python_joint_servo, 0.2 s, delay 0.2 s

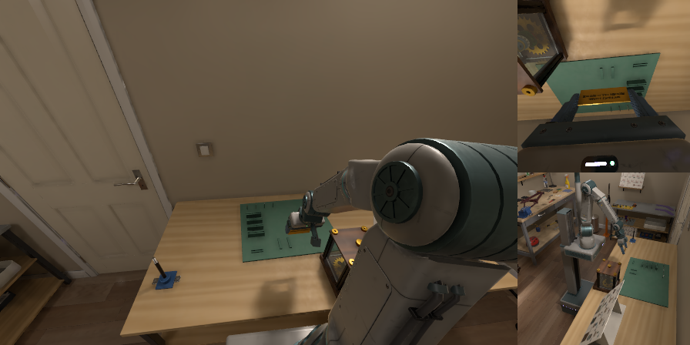R joints 62 5 52 138 0 20 -13, 440 -57 249, 34 2 -94, -4 100 0, 89. Torso joints 600. Base. Camera 12 142 811, 83 -7 -55, -9 -100 0
arm.servo_j([1.074, 0.094, 0.911, 2.402, 0.007, 0.343, -0.219])
arm.gripper.move(0.089)
torso.move(0.600)
base.move(0.000, 0.000, 0.000)

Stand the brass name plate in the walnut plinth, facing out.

arm.servo_j([1.297, -0.148, 0.714, 2.392, 0.507, 0.632, -0.982])
arm.gripper.move(0.078)
